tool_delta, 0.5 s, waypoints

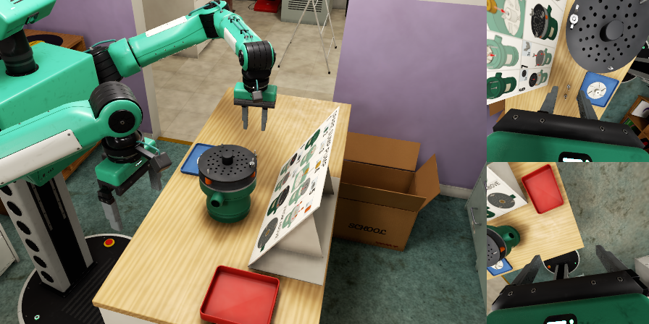R -199 553 562, 1 100 0, -45 0 -89, 110. L 35 648 974, 0 100 0, -99 0 16, 40. Base. Camera 873, 0 63 78, 100 -1 0

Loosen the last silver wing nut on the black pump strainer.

R501502501500500500500 L626489489500499512500 B500500500
